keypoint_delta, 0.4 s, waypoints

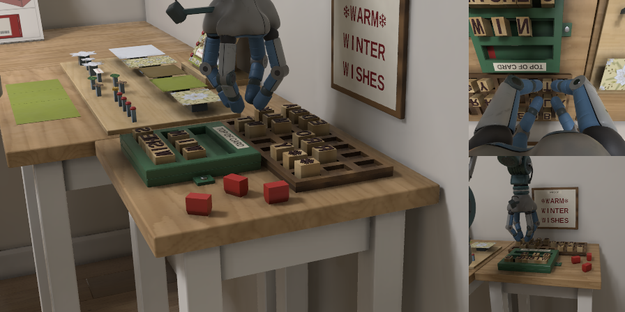R 5 272 1055, 1 100 0, 43 0 90, 30, tips 0 -25 158, 24 0 158, 0 24 157, -24 0 157. Base. Camera 337, -1 33 94, 100 4 0

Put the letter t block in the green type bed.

R499525500497500496502500504t500500499i500500500m500500500r500500500 B500500500
